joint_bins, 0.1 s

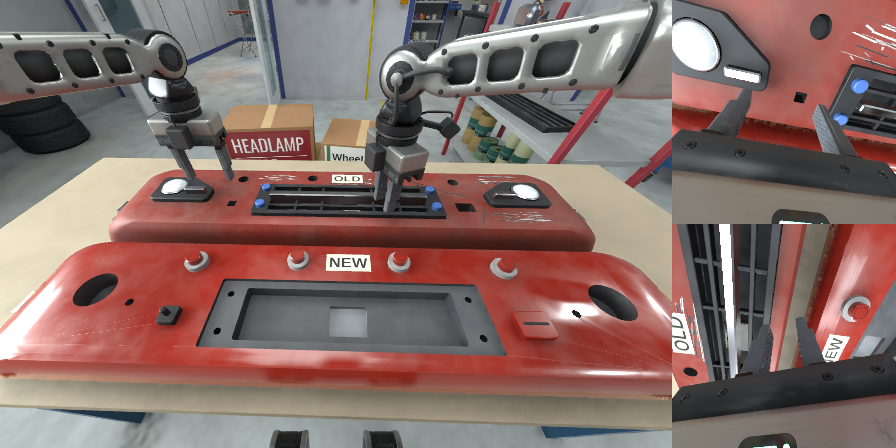R joints 113 24 -113 89 -68 78 -53, 471 -93 65, -2 0 -100, -93 -36 2, 29. L joints 109 37 -113 68 108 -85 25, 552 273 71, 0 0 -100, -3 -100 0, 74. Torso joints 419. Base. Head 0 45. Camera 121 0 349, 71 0 -71, 0 -100 0

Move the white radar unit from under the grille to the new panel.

125 116 128 109 130 131 137 67 128 128 128 128 128 128 128 172 128 128 128 128 128 128
